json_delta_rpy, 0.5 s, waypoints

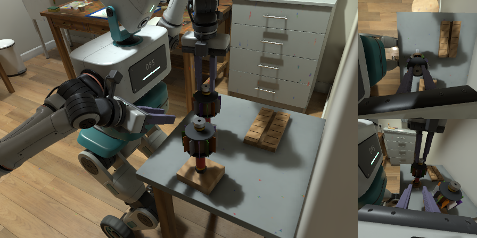R 305 -157 183, 21 81 -54, 97 -25 1, 36. L 349 13 198, 0 0 -100, 99 16 0, 29. Base. Camera 686 -653 652, -44 65 -61, 86 51 -7

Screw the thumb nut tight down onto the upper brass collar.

{"right": {"position": {"x": 0.2, "y": 0.3, "z": -0.3}}, "left": {"position": {"x": 0.4, "y": 0.3, "z": -0.1}, "rotation": {"roll": 0.1, "pitch": 0.1, "yaw": -64.6}, "grip": 0.00}}
